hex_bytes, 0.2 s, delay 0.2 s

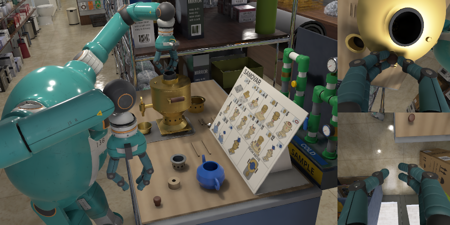R -123 514 625, 0 100 0, 97 0 23, 18, tips 0 -18 146, 12 17 147, -12 17 147. L -44 469 1284, -7 100 -3, -86 -7 -50, 12, tips 0 14 145, 12 -16 146, -12 -13 146. Base. Camera 727, -3 46 89, 100 7 0

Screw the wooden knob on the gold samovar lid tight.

800800800800800800DC68008008008008008008008008008058038008167CCA8BFFF800800800800800800800800800800800800
